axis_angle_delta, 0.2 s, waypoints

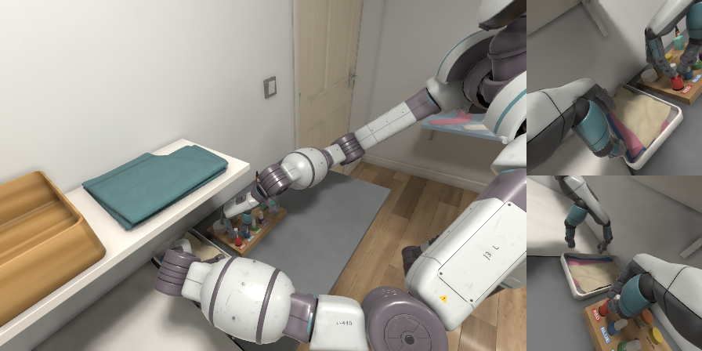R 790 206 99, 16 4 -99, 95 27 17, 4, tips 22 44 153, 30 65 154, 5 71 155. L 885 377 95, 15 -14 -98, -71 67 -20, 74, tips 21 -10 153, 30 -105 155, 5 -105 154. Base. Camera 474 752 755, 27 -78 -57, -96 -27 -9

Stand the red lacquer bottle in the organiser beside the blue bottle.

right position: 0.0 0.1 -0.1; gripper: 0.0; thumb: -0.1 0.6 -0.2; index: 0.0 -0.1 0.0; middle: 0.1 -0.6 -0.2
left position: 0.0 0.0 0.0; gripper: 7.5; thumb: 0.0 0.0 0.0; index: 0.0 0.0 0.0; middle: 0.0 0.0 0.0
base: 0.0 0.0 0.0
